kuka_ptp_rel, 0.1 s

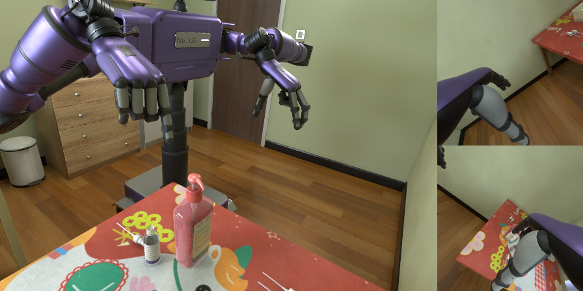R joints -3 63 43 138 74 -101 28, 495 -603 281, 0 0 -100, 100 0 0, 122, tips 26 -19 216, 27 183 217, 11 76 131, -17 70 116, -37 68 105. L joints 90 15 -81 114 52 -103 92, 662 -37 211, 0 0 -100, -100 0 0, 168, tips 26 19 216, 41 -182 218, 11 -183 219, -17 -70 118, -38 -67 109. Torso joints 398. Camera 1062 -1044 553, -51 75 -42, 81 59 6

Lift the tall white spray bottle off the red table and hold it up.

R: PTP_REL {A1 0.00, A2 0.24, A3 -0.33, A4 -0.62, A5 -0.45, A6 0.22, A7 0.05}
R: GRIP(107.8)
R: SET_thumb({thumb_x 0.0, thumb_y 8.0, thumb_z 0.0})
R: SET_index({index_x 0.0, index_y -9.0, index_z 0.0})
L: PTP_REL {A1 -0.23, A2 -0.62, A3 0.10, A4 -0.41, A5 -0.07, A6 0.05, A7 0.33}
L: GRIP(159.1)
L: SET_thumb({thumb_x 0.0, thumb_y -8.0, thumb_z 1.0})
L: SET_index({index_x 0.0, index_y 9.0, index_z 0.0})
L: SET_middle({middle_x 0.0, middle_y 9.0, middle_z 0.0})
